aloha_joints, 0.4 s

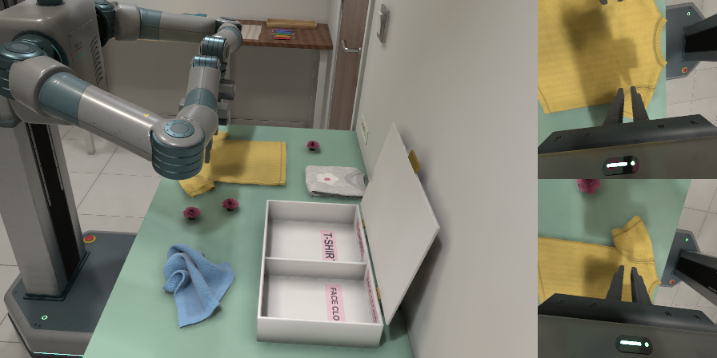R joints 78 28 -81 125 -93 99 6, 445 -80 57, -7 -1 -100, -100 0 7, 16. L joints 78 31 -81 126 87 -98 5, 444 95 57, -7 0 -100, -100 0 7, 16. Torso joints 612. Base. Camera 659 -1222 723, -2 84 -54, 100 4 4
[1.364, 0.535, -1.417, 2.198, 1.516, -1.710, 0.079, 0.12, 1.361, 0.493, -1.413, 2.177, -1.627, 1.721, 0.100, 0.13, 0.612, 0.000, 0.000, 0.000]

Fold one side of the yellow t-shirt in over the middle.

[1.368, 0.577, -1.402, 2.230, 1.521, -1.712, 0.222, 0.17, 1.388, 0.468, -1.407, 2.060, -1.626, 1.726, -0.147, 0.16, 0.612, 0.000, 0.000, 0.000]
